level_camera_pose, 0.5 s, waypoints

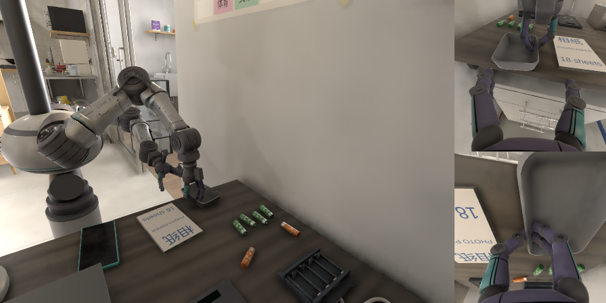R -76 363 541, 15 98 -14, 66 0 75, 0, tips 0 -6 96, 8 5 97, -8 4 97. L -147 355 621, 68 33 -65, -69 0 -72, 83, tips 0 50 96, 8 -49 97, -8 -49 97. Camera 381, 1 37 93, 100 -4 0
R481591385515598486566500575000t500500500i500500500m500500500 L463589405568533435431500428083t500500500i500500500m500500500

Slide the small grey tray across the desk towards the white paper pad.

R475591382515598486569500572000t500510494i500491496m500492496
